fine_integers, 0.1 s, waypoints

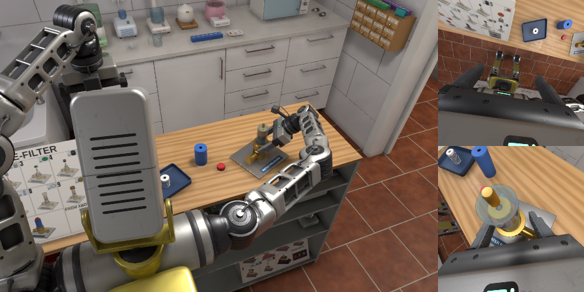R 474 -512 80, 33 60 -73, 88 -48 0, 74. L 341 13 464, 0 0 -100, 0 -100 0, 110. Base. Camera -331 -29 931, 68 -26 -68, -35 -94 1
47386,-51189,8031,-22444,-13390,-8964,7366,34125,1270,46393,31409,7,20,11000,0,0,0

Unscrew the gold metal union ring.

47301,-51215,7987,-23633,-12021,-9306,7367,34107,1261,46380,31410,6,18,11000,-11,7,1
